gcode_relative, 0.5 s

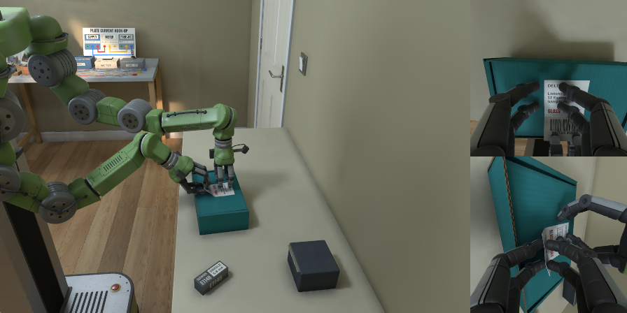R 574 -6 906, 71 7 -70, 70 7 71, 0, tips 19 -14 144, 18 3 141, -18 4 141, -18 -11 144. L 641 32 895, 1 0 -100, 10 -99 0, 29, tips 18 23 147, 18 -22 147, -18 -22 146, -18 23 147. Base. Camera 557 -1001 1604, 10 86 -50, 99 -11 2

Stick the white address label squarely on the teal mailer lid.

T1 G91 G1 X-4.2 Y-0.4 Z0.6 A0.0 B0.0 C0.0 S3.7
T1 M100 (thumb) 0.0 -3.0 3.0
T1 M100 (index) 0.0 7.0 4.5
T1 M100 (middle) 0.0 6.1 4.3
T1 M100 (ring) 0.0 -5.3 4.1
T2 G91 G1 X-0.3 Y-0.2 Z0.2 A0.0 B0.0 C0.0 S32.4
T2 M100 (thumb) -0.3 -1.1 -0.2
